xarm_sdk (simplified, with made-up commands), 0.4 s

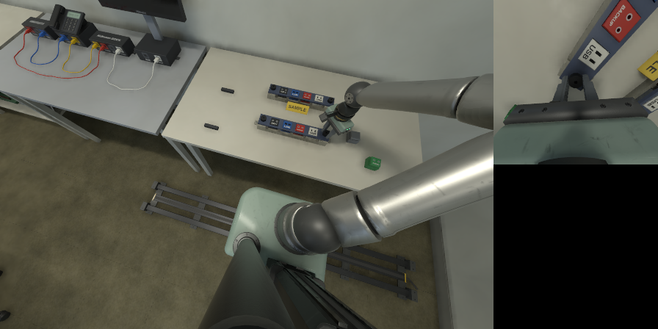R 470 -58 58, 1 0 -100, 76 65 0, 26. Base. Camera -14 166 688, 35 11 -93, 29 -96 0
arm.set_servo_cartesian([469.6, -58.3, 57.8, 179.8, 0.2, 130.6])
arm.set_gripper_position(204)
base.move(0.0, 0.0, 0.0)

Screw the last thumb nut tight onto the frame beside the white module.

arm.set_servo_cartesian([469.6, -58.4, 57.0, 179.7, -0.1, 83.8])
arm.set_gripper_position(10)
base.move(0.0, -0.1, 0.0)
